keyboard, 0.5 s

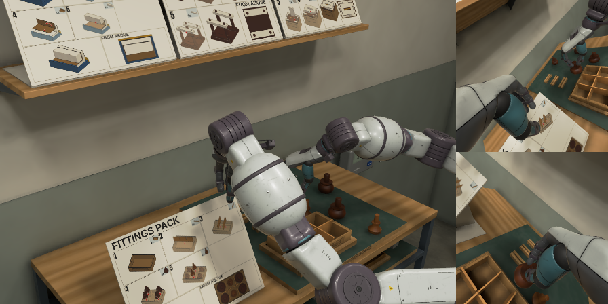R 242 839 1489, -4 100 2, -87 -4 49, 11, tips 22 42 153, 30 71 154, 5 75 155. L 19 704 1237, 0 100 -1, 19 -1 -98, 32, tips 22 -32 154, 30 -84 155, 6 -84 154. Base. Camera 1026, 1 43 90, 100 -3 0

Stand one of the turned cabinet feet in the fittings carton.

R> a26 f9 s86 x11 L> x1
